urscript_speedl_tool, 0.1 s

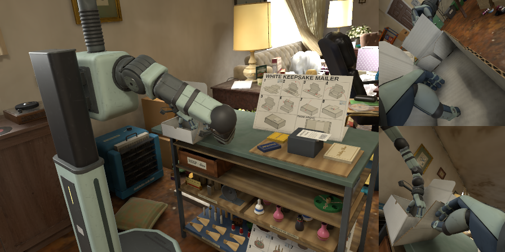R 35 463 1233, -41 58 70, 13 -72 68, 10, tips 12 28 105, 17 51 106, 4 51 105, -11 51 103. L -57 548 1405, 1 100 0, -86 1 51, 59, tips 14 -1 104, 18 -73 105, 3 -73 105, -10 -75 102. Base. Camera 1283, -3 35 94, 100 9 0

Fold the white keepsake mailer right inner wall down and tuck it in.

speedl(in_tool([-0.002, 0.042, 0.020, 0.24, 0.18, -0.64]), a=5) # right
rq_move(220) # right
set_thumb([0.000, 0.000, 0.000]) # right
set_index([0.000, 0.000, 0.000]) # right
set_middle([0.000, 0.000, 0.000]) # right
set_ring([0.000, 0.000, 0.000]) # right
speedl(in_tool([0.000, 0.000, 0.000, 0.00, 0.00, 0.00]), a=5) # left
rq_move(78) # left
set_thumb([0.000, 0.000, 0.000]) # left
set_index([0.000, 0.000, 0.000]) # left
set_middle([0.000, 0.000, 0.000]) # left
set_ring([0.000, 0.000, 0.000]) # left
set_base([0.000, 0.000, 0.00])
